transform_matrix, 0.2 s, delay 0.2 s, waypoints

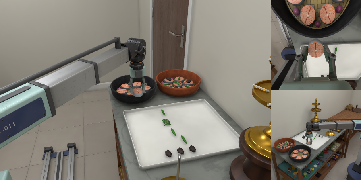R 621 -582 110, -1 0 -100, 0 -100 0, 49. Base. Camera -326 -384 647, 86 -17 -48, -21 -98 -3
matrix: 1.000 0.000 -0.007 0.621 0.000 -1.000 0.001 -0.582 -0.007 -0.001 -1.000 0.110; gripper: 0.049
base: 0.000 0.000 0.000

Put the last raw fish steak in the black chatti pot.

matrix: 1.000 0.010 -0.002 0.737 0.010 -1.000 -0.006 -0.591 -0.002 0.006 -1.000 0.106; gripper: 0.046
